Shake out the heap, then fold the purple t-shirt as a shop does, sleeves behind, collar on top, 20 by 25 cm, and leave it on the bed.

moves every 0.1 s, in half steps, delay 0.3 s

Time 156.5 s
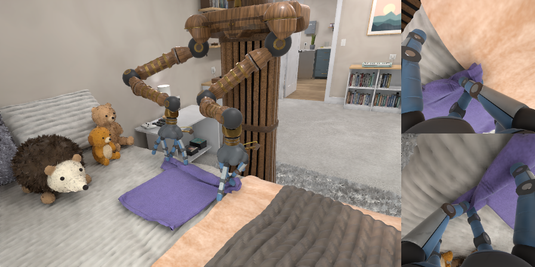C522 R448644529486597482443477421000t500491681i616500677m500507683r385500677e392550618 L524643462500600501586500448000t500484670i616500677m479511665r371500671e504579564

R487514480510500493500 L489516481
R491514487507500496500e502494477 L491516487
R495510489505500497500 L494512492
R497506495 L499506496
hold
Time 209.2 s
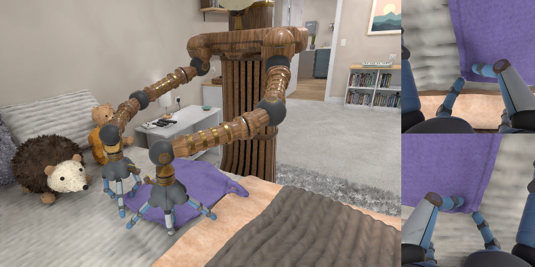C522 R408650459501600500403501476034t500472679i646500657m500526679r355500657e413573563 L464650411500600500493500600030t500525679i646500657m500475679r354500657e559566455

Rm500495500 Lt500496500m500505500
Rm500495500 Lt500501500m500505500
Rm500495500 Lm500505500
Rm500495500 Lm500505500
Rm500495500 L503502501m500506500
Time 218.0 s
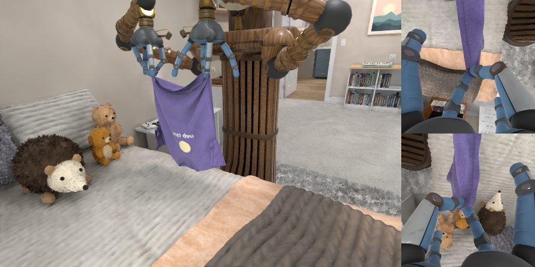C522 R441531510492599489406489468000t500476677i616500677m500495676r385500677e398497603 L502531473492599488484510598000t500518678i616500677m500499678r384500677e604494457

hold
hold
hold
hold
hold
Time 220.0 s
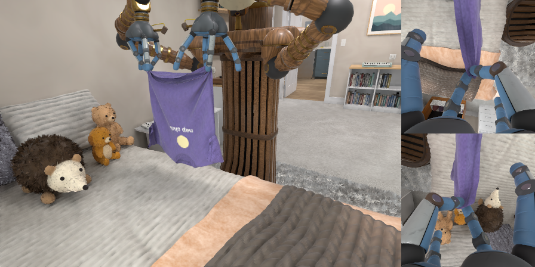C522 R437525512491599488407488467000t500475678i616500677m500494676r385500677e398496605 L505524472491599489483509598000t500518678i616500677m500499678r384500677e606492458

R496524493 L495524496
R545432561 L545432561
R578376607e520430544 L579376604e536428536
R561410582 L561410582e522446529
R517484522 L517484522e497488507
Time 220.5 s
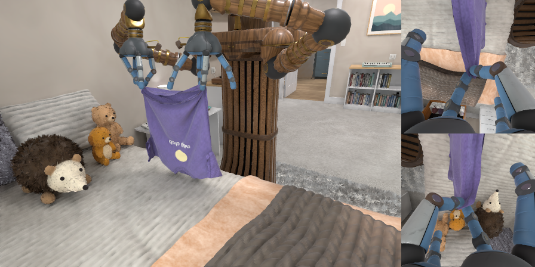C522 R432538505492599490406489467000t500475678i616500677m500494676r385500677e396504602 L500538466492599490483509598000t500518678i616500677m500499678r384500677e603500454

R465574451 L462574451e477538479
R439628416 L437628417e468566466
R457594442 L458594444
R498520497 L499520498
R552444571 L551444569
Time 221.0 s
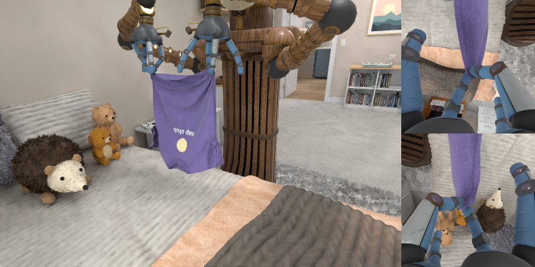C522 R438533513491599489407487467000t500475678i616500677m500494676r385500677e397497607 L505533473491599489483510598000t500518678i616500677m500499678r384500677e608493458

R581410612e509448547 L582410609
R558450579e507468532 L559452578
R517508522e497502507 L516510523
R492528488 L491528489
R491516487
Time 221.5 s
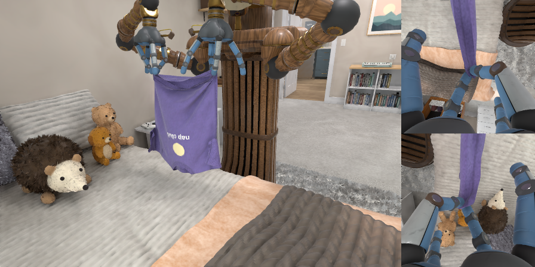C522 R444528522490599487407486467000t500475678i616500677m500494676r385500677e396497610 L512528483490599488483511598000t500518678i616500677m500499678r384500677e611493458

hold
hold
hold
L502500503
hold
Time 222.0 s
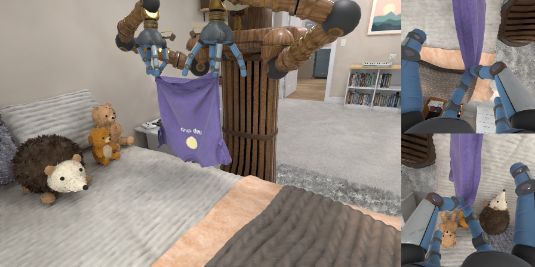C522 R444532521491599489406488467000t500475678i616500677m500494676r385500677e396498611 L512532482492599489483509598000t500518678i616500677m500499678r384500677e612494458

hold
hold
hold
hold
hold
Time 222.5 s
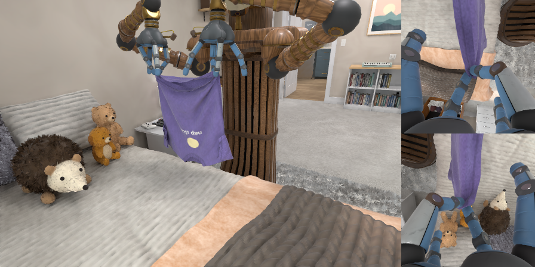C522 R444532522491599489407488467000t500475678i616500677m500494676r385500677e396498611 L512532482492599489483509598000t500518678i616500677m500499678r384500677e612494458

L502500503
hold
hold
hold
L504500502
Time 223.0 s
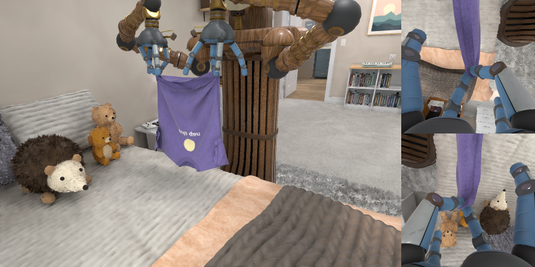C522 R444532522491599489407488467000t500475678i616500677m500494676r385500677e396498611 L512531483491599489483509598000t500518678i616500677m500499678r384500677e612494458

hold
hold
hold
hold
hold
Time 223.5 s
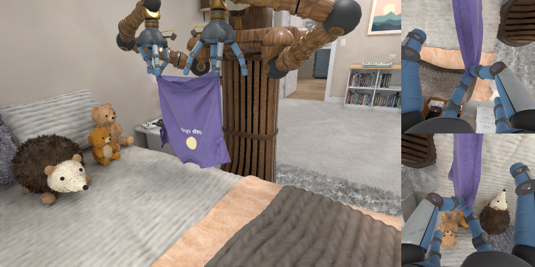C522 R444532522491599489407488467000t500475678i616500677m500494676r385500677e396498611 L512531483491599489483509598000t500518678i616500677m500499678r384500677e612494458

hold
hold
hold
hold
hold
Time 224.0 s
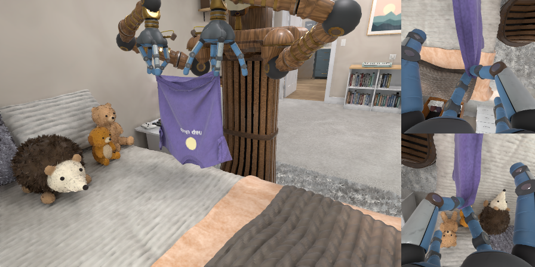C522 R444532522491599489407488467000t500475678i616500677m500494676r385500677e396498611 L512531483491599489483509598000t500518678i616500677m500499678r384500677e612494458

hold
hold
hold
hold
hold
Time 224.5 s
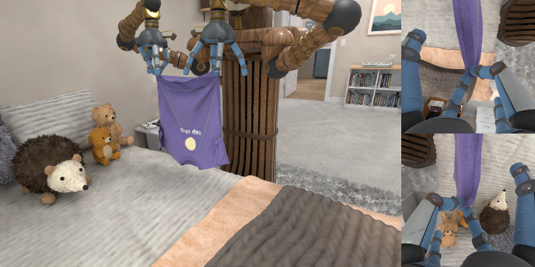C522 R444532522491599489407488467000t500475678i616500677m500494676r385500677e396498611 L512531483491599489483509598000t500518678i616500677m500499678r384500677e612494458

hold
hold
hold
hold
hold
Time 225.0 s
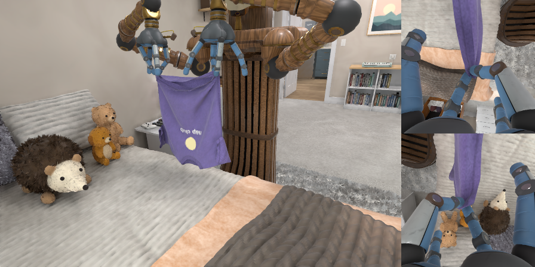C522 R444532522491599489407488467000t500475678i616500677m500494676r385500677e396498611 L512531483491599489483509598000t500518678i616500677m500499678r384500677e612494458

hold
hold
hold
hold
hold
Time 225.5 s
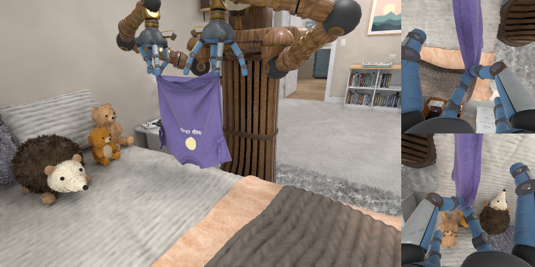C522 R444532522491599489407488467000t500475678i616500677m500494676r385500677e396498611 L512531483491599489483509598000t500518678i616500677m500499678r384500677e612494458

hold
hold
hold
hold
hold
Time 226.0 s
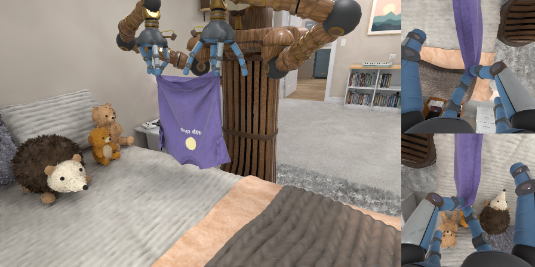C522 R444532522491599489407488467000t500475678i616500677m500494676r385500677e396498611 L512531483491599489483509598000t500518678i616500677m500499678r384500677e612494458

hold
hold
hold
hold
hold
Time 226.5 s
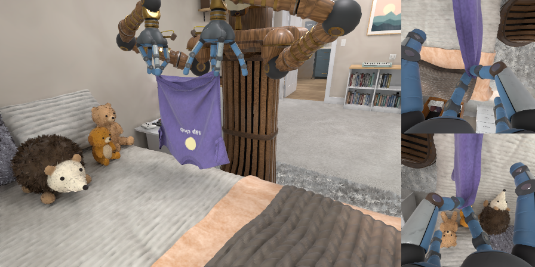C522 R444532522491599489407488467000t500475678i616500677m500494676r385500677e396498611 L512531483491599489483509598000t500518678i616500677m500499678r384500677e612494458

hold
hold
hold
hold
hold
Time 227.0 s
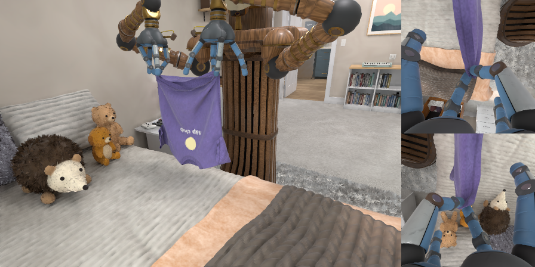C522 R444532522491599489407488467000t500475678i616500677m500494676r385500677e396498611 L512531483491599489483509598000t500518678i616500677m500499678r384500677e612494458

hold
hold
hold
hold
hold
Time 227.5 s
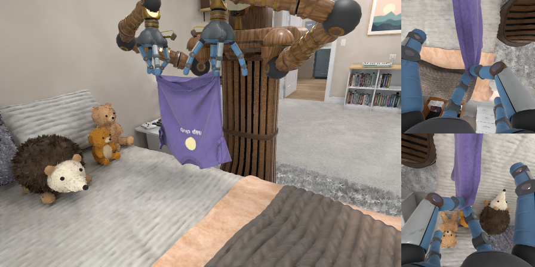C522 R444532522491599489407488467000t500475678i616500677m500494676r385500677e396498611 L512531483491599489483509598000t500518678i616500677m500499678r384500677e612494458

hold
hold
hold
R509500511 L507502507
R518502519499502498500 L514502514500502500500
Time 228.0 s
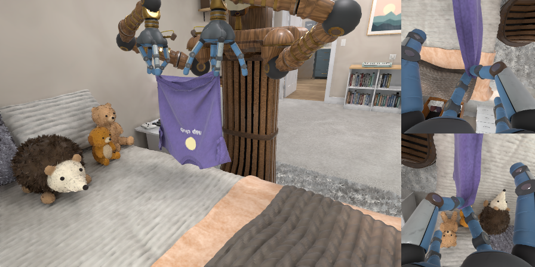C522 R444532522491599489407488467000t500475678i616500677m500494676r385500677e396498611 L512531483491599489483509598000t500518678i616500677m500499678r384500677e612494458

R525500527 L521500520
R530500535500502500500 L527500526499502498500
R537500541500504500500 L532500529499504498500
R542500544501504497500 L535502534
R543500546501504497500 L535502539500504500500
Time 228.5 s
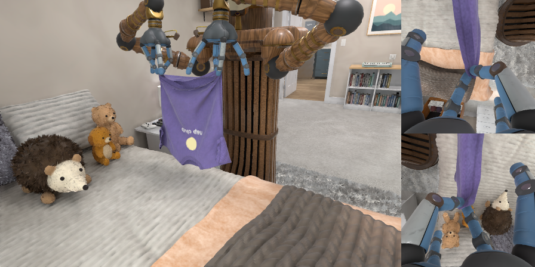C522 R448531526491599488406488468000t500475678i616500677m500494676r385500677e396498613 L516531486491599489484510598000t500518678i616500677m500499678r384500677e614494458

R541502547e506482516 L537504541501504497500e518492509
R542506552503502498500 L538506547502502496500
R541510554 L540510553505500497500
R532516548504500495500 L532516548505500497500
R522526536506500494500 L523526538505500497500
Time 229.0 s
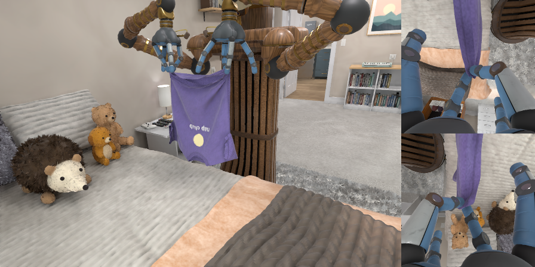C522 R459532538491599488405488471000t500475678i616500677m500494676r385500677e396494618 L525532496492599488487511599000t500518678i616500677m500499678r384500677e620493460

R504538509 L505538511505500497500
R489548483505500497500 L489548483
R480550470 L480550470503500498500
R478546467 L478546467
R479540468 L478540467
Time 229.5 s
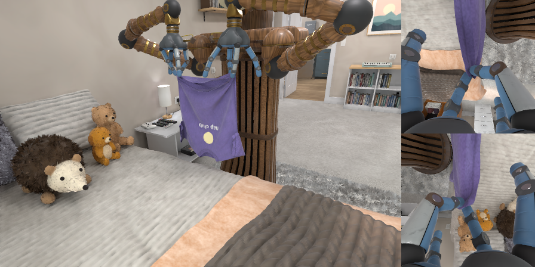C522 R465539547494599491405492471000t500475678i616500677m500494676r385500677e395496621 L530539504494599492488508599000t500519678i616500677m500499678r384500677e622494460

R478538467 L478538467
R476536463 L478536464
R476536461 L476536461
R475536459 L473536460
R473536460e498516482 L473536460
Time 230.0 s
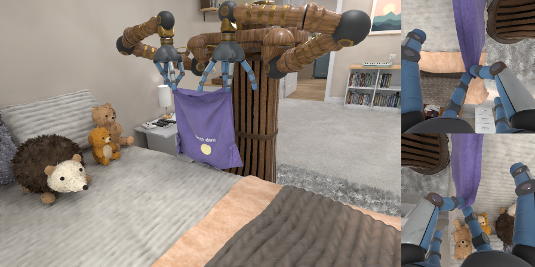C522 R458551536495600493404494471000t500475678i616500677m500494676r385500677e393504616 L524551494495600494488506599000t500519678i616500677m500499678r384500677e620502456

R473538463 L475536462
R477538465 L476538463
R478538464 L477540465
R476538463 L476538463e486518493
R476540463500500500500 L476538463e487514494
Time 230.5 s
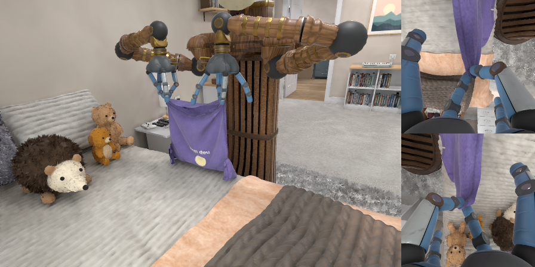C522 R451561525496600493404494471000t500475678i616500677m500494676r385500677e391510611 L516561482496600494488506599000t500519678i616500677m500499678r384500677e616510453

R477540465 L477540465500500500500
R477540465 L477540465
R477540465 L476540463
R477540465 L477540465
R477540465e503516479 L477540465
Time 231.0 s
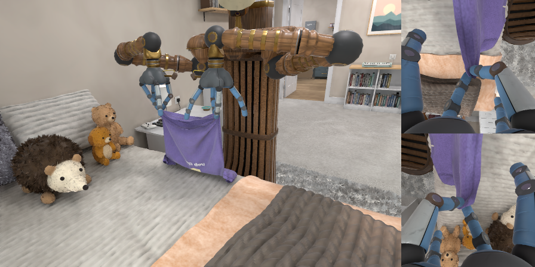C522 R444572514496600494404494471000t500475678i616500677m500494676r385500677e391518605 L509572471496600494488505599000t500519678i616500677m500499678r384500677e613516450

R477540465 L478540464
R477540465 L478540467
R477540465 L477540465500500500500
R475540466500500500500 L477540465e478516496
R477540465 L477540465
